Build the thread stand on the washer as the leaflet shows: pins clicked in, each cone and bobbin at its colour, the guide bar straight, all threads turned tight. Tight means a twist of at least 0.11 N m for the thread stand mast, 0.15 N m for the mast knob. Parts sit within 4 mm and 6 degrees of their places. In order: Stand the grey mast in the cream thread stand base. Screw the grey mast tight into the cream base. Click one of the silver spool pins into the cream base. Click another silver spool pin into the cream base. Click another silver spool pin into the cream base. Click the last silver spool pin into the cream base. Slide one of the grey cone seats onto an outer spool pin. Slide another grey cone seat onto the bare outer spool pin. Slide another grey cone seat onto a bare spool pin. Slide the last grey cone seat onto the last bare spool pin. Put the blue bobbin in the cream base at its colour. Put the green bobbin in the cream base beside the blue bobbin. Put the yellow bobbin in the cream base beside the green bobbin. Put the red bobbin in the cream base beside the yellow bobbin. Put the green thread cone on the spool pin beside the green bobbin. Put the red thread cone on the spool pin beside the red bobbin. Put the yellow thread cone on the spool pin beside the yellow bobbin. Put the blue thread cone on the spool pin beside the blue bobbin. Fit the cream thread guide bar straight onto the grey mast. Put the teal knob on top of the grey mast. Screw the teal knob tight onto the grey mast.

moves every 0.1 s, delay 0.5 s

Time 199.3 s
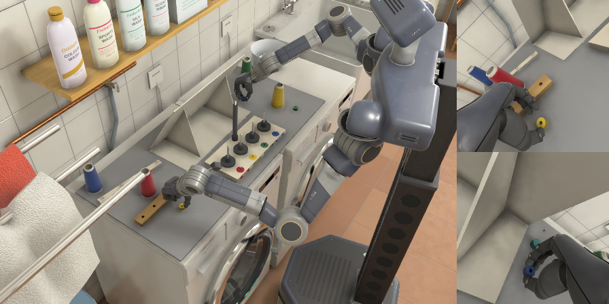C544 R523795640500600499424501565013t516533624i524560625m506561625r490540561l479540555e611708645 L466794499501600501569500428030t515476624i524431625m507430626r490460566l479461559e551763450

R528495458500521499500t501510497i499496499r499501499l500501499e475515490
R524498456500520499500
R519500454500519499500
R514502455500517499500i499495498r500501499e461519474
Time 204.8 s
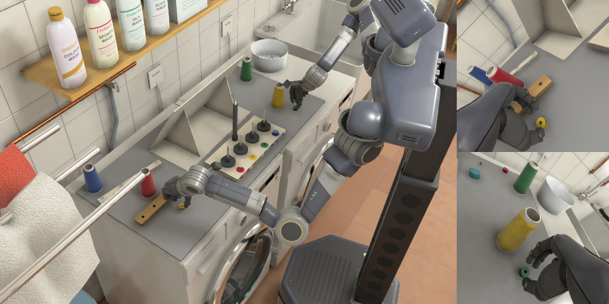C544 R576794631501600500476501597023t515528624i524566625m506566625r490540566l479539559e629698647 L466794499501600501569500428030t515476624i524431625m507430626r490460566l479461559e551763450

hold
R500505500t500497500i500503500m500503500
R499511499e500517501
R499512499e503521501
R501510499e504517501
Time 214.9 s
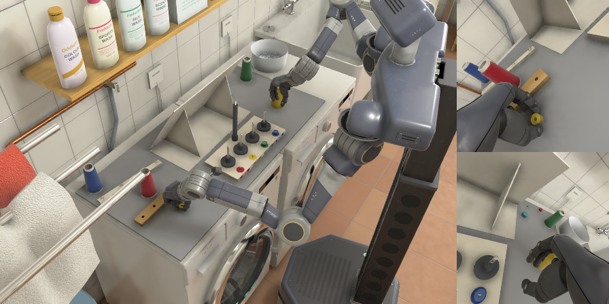C544 R554771608500600499445501583029t514525624i524569625m506569625r490540566l479539560e609690643 L466800498500600500570500428014t515468624i524439625m506439625r490460566l479461559e553764451

L537488524500485500500t501491498m500505498r500500497l500500498
R502499500 L543487527500482500500t501490497i499506498l500500498
L545488528500481500500t501488496r500499497l500499498
L545489528500480500500i498506498l500499498
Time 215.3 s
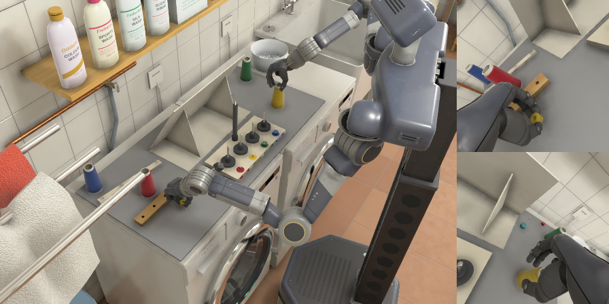C544 R553766623500600500428500569029t514525624i524569625m506569625r490540566l479539560e635691646 L469796500500600500572500431012t515466624i524439625m507439625r490460562l479461556e553764451

L546491527500480499500t501489497
R500500499 L544492528500480499500m499506498r500499499l500499499
L543494530500479499500e497500514
L541497533499479499500
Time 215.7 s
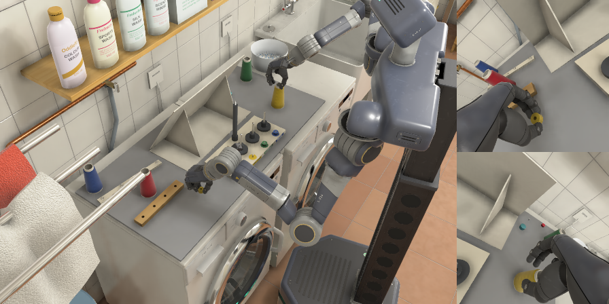C544 R553766624500600499426500568029t514525624i524569625m506569625r490540566l479539560e638691646 L485791511499600500587501450012t515467624i524439625m506440625r490460559l479460553e563772456

L537499536499479500500m500505498r499499499
L534502540500479500500
L530503542500480499500
L524504538500483499500
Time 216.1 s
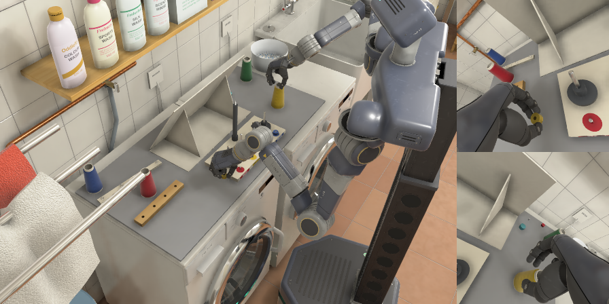C544 R553766624500600499427500568029t514525624i524569625m506569625r490540566l479539560e637691646 L504786524500600501598501479012t515467624i523439625m506440625r490459557l478459551e572777464

L517503529500488500500
L512502521501491500500e510500529
L508502514501494499500e521505524
L506503508500497499500e517504516
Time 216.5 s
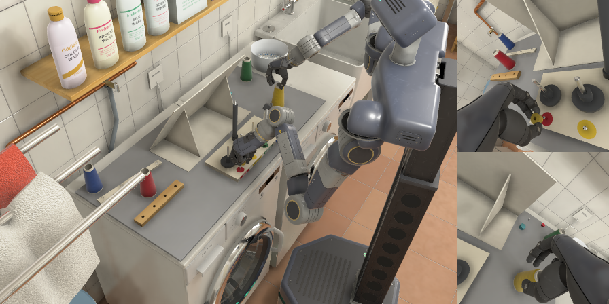C544 R553766624500600499427500568029t514525624i524569625m506569625r490540566l479539560e637691646 L520787541499600500599501512012t515467624i523439625m506440625r490458556l478458551e563774474

L503501505500498500500e510501510
L502500503e505500506
L501500501501499501500
hold
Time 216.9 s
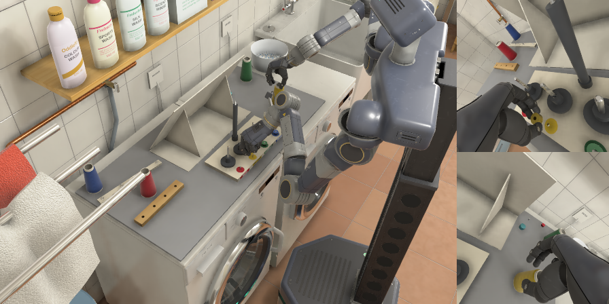C544 R553766624500600499427500568029t514525624i524569625m506569625r490540566l479539560e637691646 L527788553500600500596500530012t515467624i523439625m506440625r490458556l478458551e560771490

L501499499500500500500
hold
hold
hold
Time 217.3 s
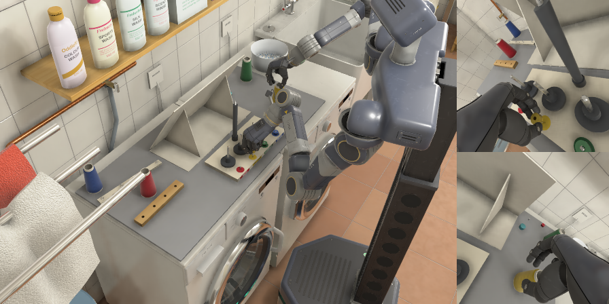C544 R553766624500600499427500568029t514525624i524569625m506569625r490540566l479539560e637690646 L528789556500600500595500532012t515467624i523439625m506440625r490458556l478458551e565772495

hold
hold
R500499496 L500500497
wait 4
L501501499
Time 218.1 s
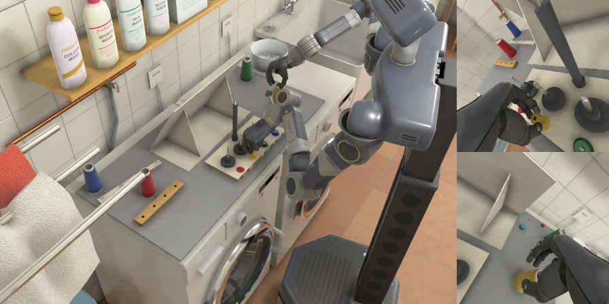C544 R553766624500600499427500568029t514525624i524569625m506569625r490540566l479539560e637691646 L528789556500600500594500533012t515467624i523439625m506440625r490458556l478458551e565772495

L501503498
L501505498
L501505499
L501505499
L501505499
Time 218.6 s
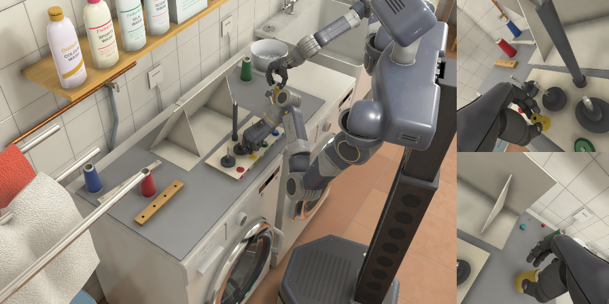C544 R553766624500600499427500568029t514525624i524569625m506569625r490540566l479539560e637691646 L528789555500600500594500533012t515467624i523439625m506440625r490458556l478458551e565772495

L501505499
L500505499
L500506498
L501506498t500492498i500504499m500503498r500499500
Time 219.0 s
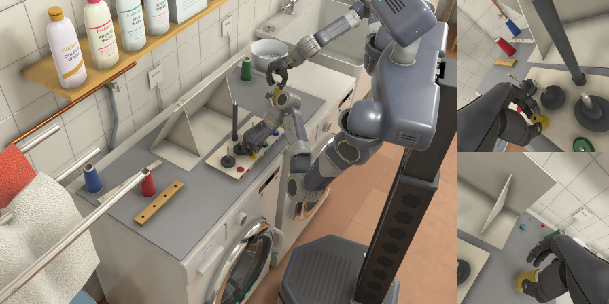C544 R553766624500600499427500568029t514525624i524569625m506569625r490540566l479539560e637691646 L528791555500600500594500533012t515467624i523439625m506440625r490458556l478458551e566773494

L501505499
L501503499
hold
L500501499t501491498i499505499m500505499
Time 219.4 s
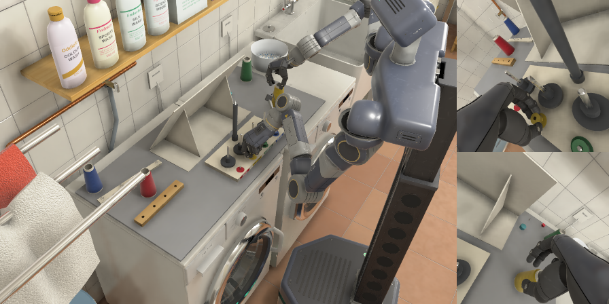C544 R553766624500600499427500568029t514525624i524569625m506569625r490540566l479539560e637691646 L528794555500600500594500533012t515467624i523439625m506440625r490458556l478458551e567773493

Lt501493498m500504499
Lt502491497m500505498
L500500499
hold
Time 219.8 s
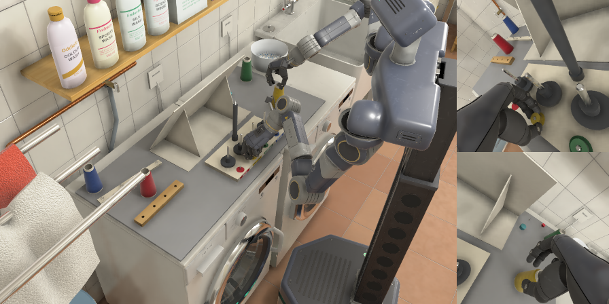C544 R553766624500600499427500568029t514525624i524569625m506569625r490540566l479539560e637691646 L528795555500600500594500533013t515467624i524439625m506439625r490457556l478458551e568774493

hold
hold
hold
hold
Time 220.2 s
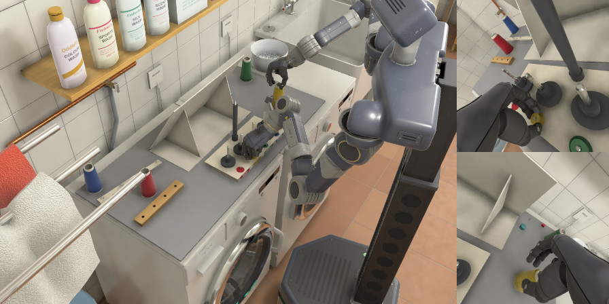C544 R553766624500600499427500568029t514525624i524569625m506569625r490540566l479539560e637691646 L528795555500600500594500533012t515467624i524439625m506440625r490457556l478458551e568774493

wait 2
L501500499500502500500t501493498i499504499m500503499
L501501498500503500500t500498500i500501500m500501500
Lt500501500i500499500m500499500
Lt500502500i500498500m500498500
Lt500503500i500496500m500497500
L500499499t500504500i500496500m500496500
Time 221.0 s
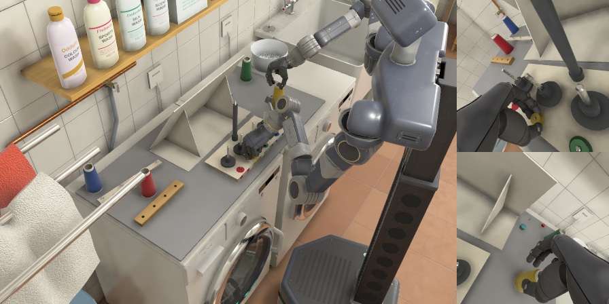C544 R553766624500600499427500568029t514525624i524569625m506569625r490540566l479539560e637691646 L528795555500600500595500532012t515467624i524439625m506440625r490457556l478458551e568774493

L500490499t500504500i500496500
L500480499i500497500r500501501l500501501
L501476499i500499500r500502504l500500503
L501476499500499500500m500499500r500501503l501502505e511499516
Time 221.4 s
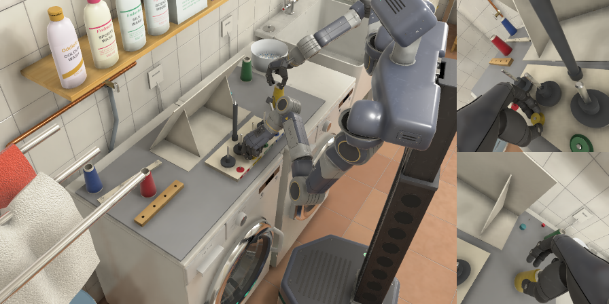C544 R553766624500600499427500568029t514525624i524569625m506569625r490540566l479539560e637691646 L528795555500600500595500530015t515468624i524438625m506438625r490457556l478458551e568774492

L500479499500498500500r500501506l501501503e526502521
L501485498500498500500r500501505l500500502e523501517
L501490498r500501505l501501503e514500511
Lm501500500r500500502e506500506
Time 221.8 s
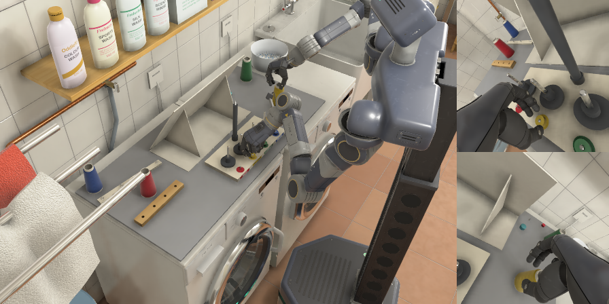C544 R553766624500600499427500568029t514525624i524569625m506569625r490540566l479539560e637691646 L528790555500600500595500530023t515472624i524434625m506435625r490458557l478459552e567773493

Lr500500502l501501503
hold
Ll500500501
L501499499
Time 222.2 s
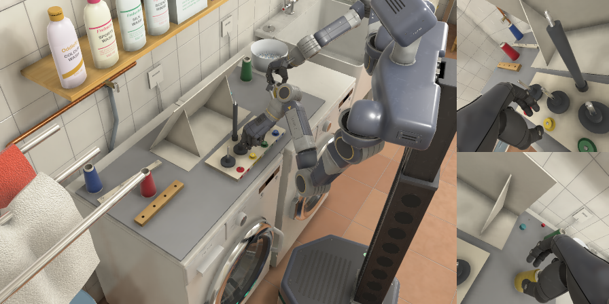C544 R553766624500600499427500568029t514525624i524569625m506569625r490540566l479539560e637691646 L528782555500600500595500533024t515472624i524434625m506434625r490460564l478460556e574773501

hold
hold
Re502511502
Re504516503
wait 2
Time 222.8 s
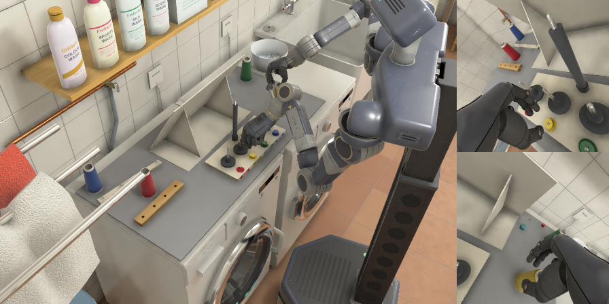C544 R553766624500600499427500568029t514525624i524569625m506569625r490540566l479539560e637691646 L528781555500600500595500533024t515472624i524434625m507434625r490460566l479461560e575773502

hold
B500500501
B498495510
B496486526
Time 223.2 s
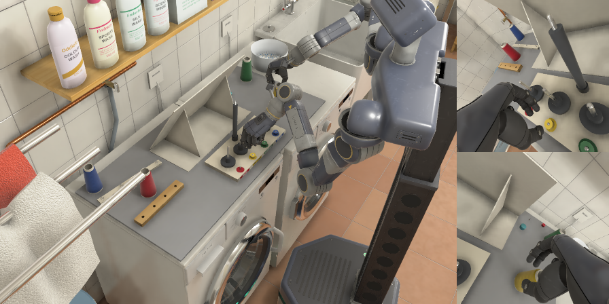C544 R553766624500600499427501568029t514525624i524569625m506569625r490540566l479539560e638694647 L528781555500600500595500533024t515472624i524434625m507434625r490460566l479461560e575773502

B493477543
B492473553
B491472553
B493476545
B495485529
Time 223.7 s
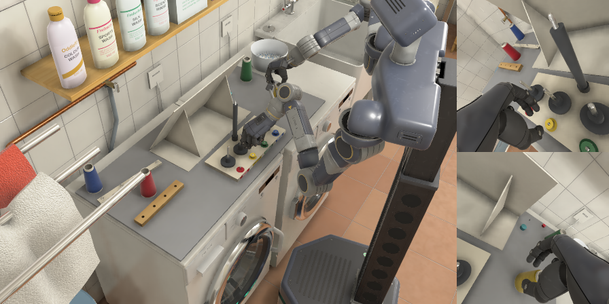C544 R552766623500600499426500567029t514525624i524569625m506569625r490540566l479539560e637695647 L528781554500600500594500534024t515472624i524434625m507434625r490460566l479461560e576773502

B498495511
hold
hold
hold
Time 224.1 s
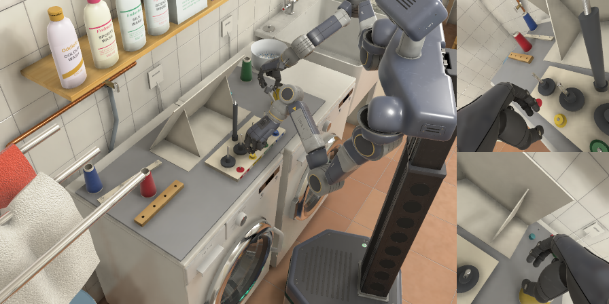C544 R545766620500600499417500555029t514525624i524569625m506569625r490540566l479539560e625695656 L531781549500600500588500547024t515472624i524434625m507434625r490460566l479461560e586773503

hold
hold
hold
hold
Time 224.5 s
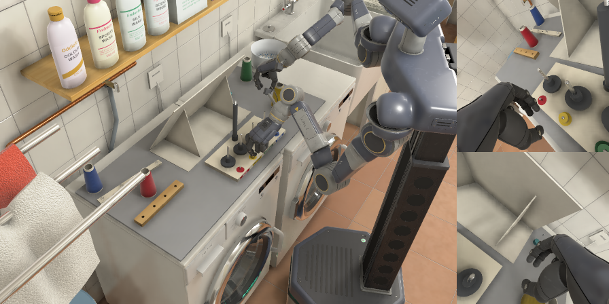C544 R542766618500600499414501551029t514525624i524569625m506569625r490540566l479539560e619695659 L532781546500600500586500552024t515472624i524434625m507434625r490460566l479461560e589773504

R498500512 L500499483500502500500t500503500i500498500m500497500
R496501528 L501498467500505500500t500511500i500489500m500489500
R494503541e521497501 L501497454500507500500t500513500i500487500m500487500
R491504549 L501497445500508500500
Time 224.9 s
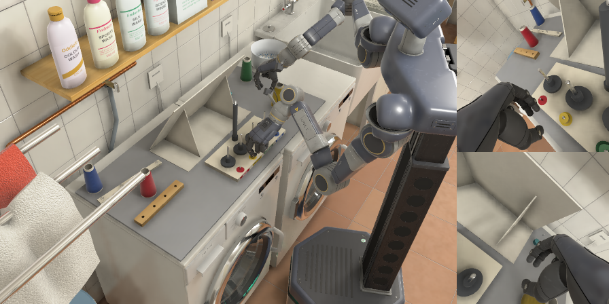C544 R542766619500600499414500551029t514525624i524569625m506569625r490540566l479539560e620695659 L532781547500600500586500552024t515472624i524434625m507434625r490460566l479461560e589773504

R488505553 L500498441500509500500
R485507552e506506501 L500498440500509500500
R481509550e497505501 L500497441500508500500
R478511548e489509501 L500497441500508500500
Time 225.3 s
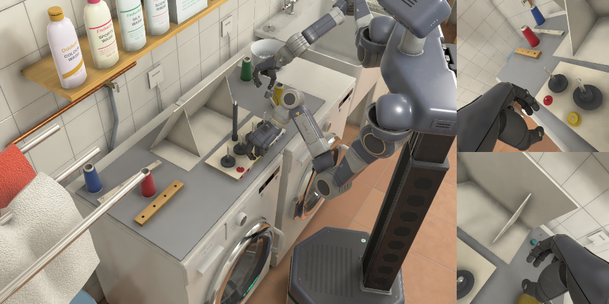C544 R541766625500600499414501551029t515525624i524569625m506569625r490540566l479539560e624695659 L532781540500600500587500549032t515476624i524430625m507430625r490460566l479461560e591775499

R476514546e483515501 L500498441500509500500
R474517544e476518500 L500497443500509501500e518500496
R471520540501501501500e471521498 L501497451499507501500
R468522537501503501500e464526495 L501498462499505500500
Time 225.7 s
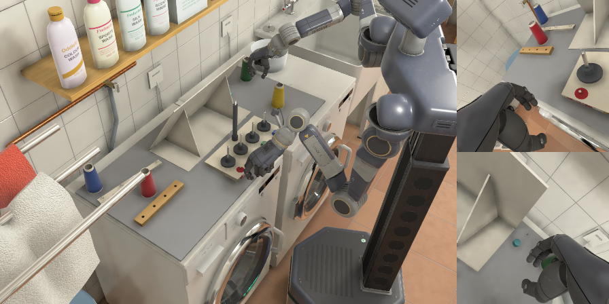C544 R535769648501600499414501551029t515525624i524569625m506569625r490540566l479539560e630696659 L532780515500600500593499536050t515486624i524420625m507420625r490460566l479461560e603779486

R466525534501504501500e460527491 L500499475500503500500e499500502
R467527529501504500500e456528486 L501500485500502500500
R474524521501504500500e462524484 L501500493
R480519513501504501500
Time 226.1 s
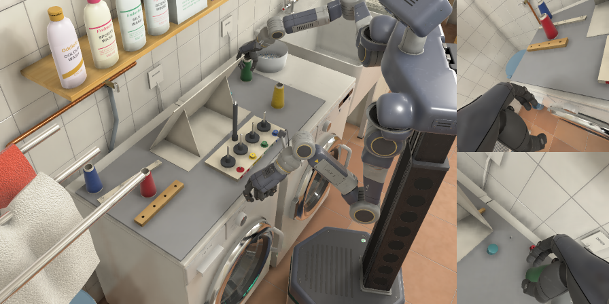C544 R524776669501600499414501551029t515525624i524569625m506569625r490540566l479539560e622701660 L532779489500600501597500523051t515486624i524420625m507420625r490460566l479461560e613779481

R487512508501503501500
R492507503
hold
hold
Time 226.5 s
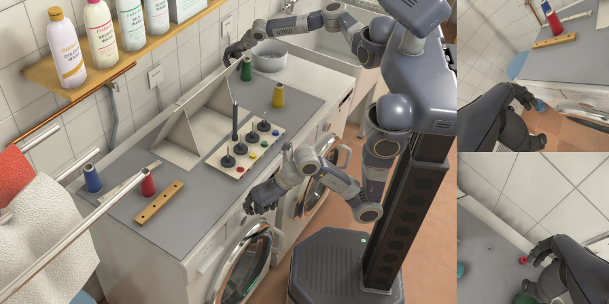C544 R510787685501600499417501555029t515525624i524569625m506569625r490540566l479539560e605713656 L532778477500600501598500518051t515486624i524420625m507420625r490460566l479461560e614780482

hold
hold
hold
hold
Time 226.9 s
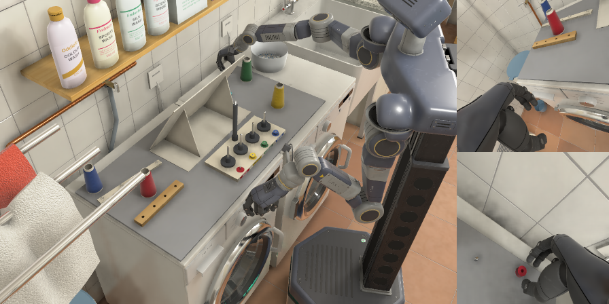C544 R503794690500600500419500558029t515525624i524569625m506569625r490540566l479539560e596719650 L532778477500600500598500518051t515486624i524420625m507420625r490460566l479461560e614779482

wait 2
R499502497500501500500
R498506497
R499508497
R500508499
R500507499
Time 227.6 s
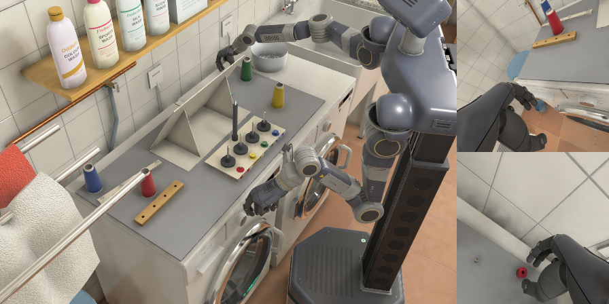C544 R503794690500600500419500558029t515525624i524569625m506569625r490540566l479539560e595719650 L532778477500600500598500518051t515486624i524420625m507420625r490460566l479461560e614779482

R501506499
hold
hold
hold
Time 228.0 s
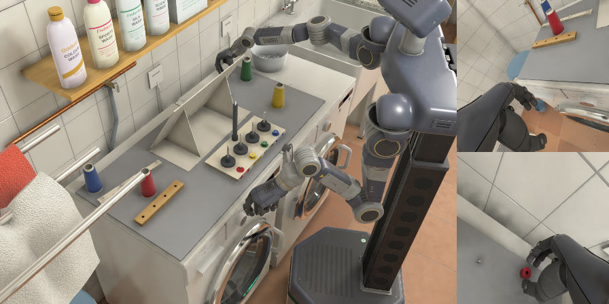C544 R502797690500600500419500559029t515525624i524569625m506569625r490540566l479539560e594721649 L532778477500600500598500518051t515486624i524420625m507420625r490460566l479461560e614779482

hold
hold
hold
hold
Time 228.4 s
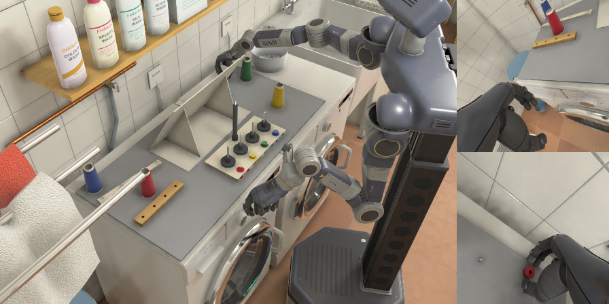C544 R502799690500600500419500559029t515525624i524569625m506569625r490540566l479539560e593723648 L532778477500600500598500518051t515486624i524420625m507420625r490460566l479461560e614779482

R502500500t500504500i500495500m500495500
R502501500
Rt500504500i500495500m500495500
Rt500503500i500495500m500495500
Rt500503500i500495500m500495500
Rt500503500i500495500m500495500
Rt501500500i500499500m500499500
Rt501505499i499498499m500498499r500500499l500500499
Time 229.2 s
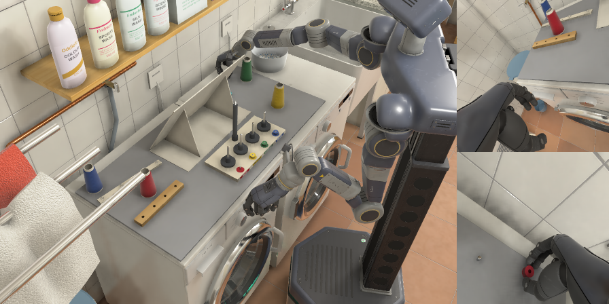C544 R502800690500600500419500559021t515528624i524564625m506564625r490540566l479539560e593723648 L532778477500600500598500518051t515486624i524420625m507420625r490460566l479461560e614779482

Rt501510497i499496498m500496497r500500497l500500497
R501497498t501513496i499494498m500495497l501500497
R502487498t501511497r500500497
R504474496500501500500t501511497i499493498m500495498r500500497l501501497
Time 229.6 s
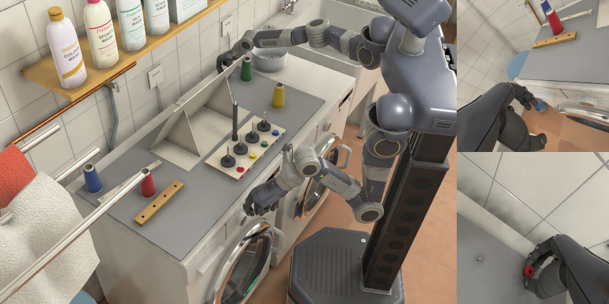C544 R502800690500600500419500559015t515530624i524560626m506559626r490540566l479539560e593723648 L532778477500600500598500518051t515486624i524420625m507420625r490460566l479461560e614779482

R508462488500503500500e517469514
R513456480500505500500r500500497l500500498e521461515
R519457472500507500500r500501497l500500498e523460513 Le499501500
R523460465500509500500e521460509
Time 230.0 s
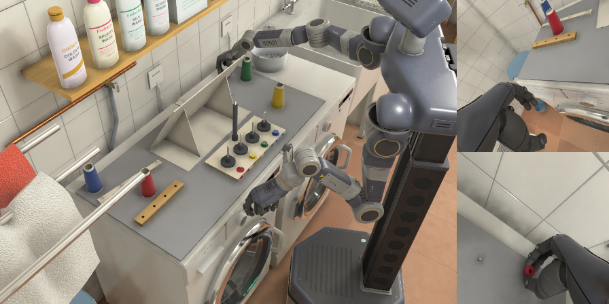C544 R502799690500600500419500559012t515532624i524560625m506559625r490540563l479539557e593723648 L532778477500600500598500518051t515486624i524420625m507420625r490460566l479461560e614779482

R525464460499510499500
R525467458499510499500i498494498r500501498l500501499
R525471456499511500500
R525473454500512500500e508486500
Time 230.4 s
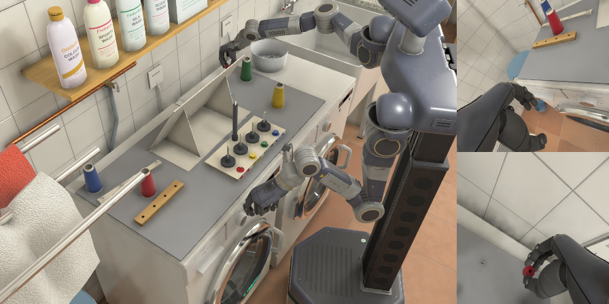C544 R506782684500600500423499564012t515532624i524559625m506559625r490540560l479540554e600711654 L532778477500600500598500518051t515486624i524420625m507420625r490460566l479461560e614779482

R525476453500512499500r499501499l500501499e503496500
R524478452499512499500e498502500
R522481450499512499500e490503498
R521484448499512499500e483508497
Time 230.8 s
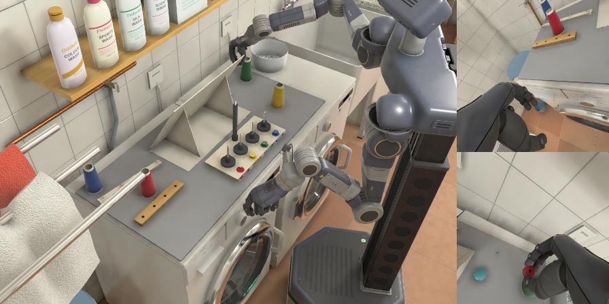C544 R517767667500600500433499575012t515532624i524559625m506559625r490541557l479540552e610695657 L532778477500600500598500518051t515486624i524420625m507420625r490460566l479461560e614780482

R520486447500512499500
R519489445500512499500
R516493444499513499500e459496483
R513497443499513499500e454490476
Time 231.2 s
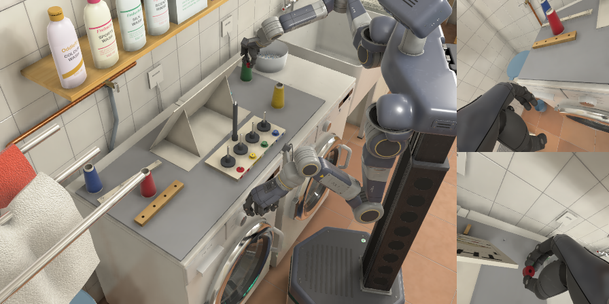C544 R528757647499600501448499586012t515532624i524559625m506559625r490542556l478542551e613691657 L532778477500600500598500518051t515486624i524420625m507420625r490460566l479461560e614780482

R509502442500512499500e451479467 L501500499
R506506441500511499500e451474458
R501510442499511499500e453479451
R497515443499510500500e456492449
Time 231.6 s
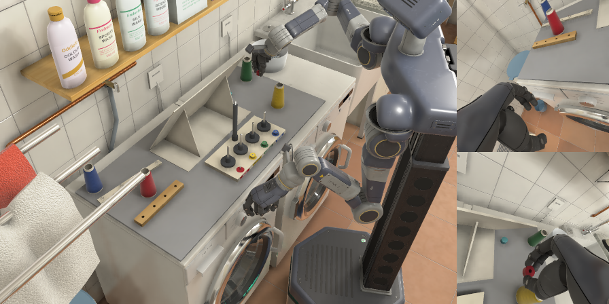C544 R536752624499600501465499594012t515532624i524559625m506559625r490542556l478542551e603692654 L532778477500600500598500518051t515486624i524420625m507420625r490460566l479461560e613780482

R493519445499508500500e461500448
R490522448499507499500e466503445
R486524451499506500500e471510445
R484526452500504500500e476520450
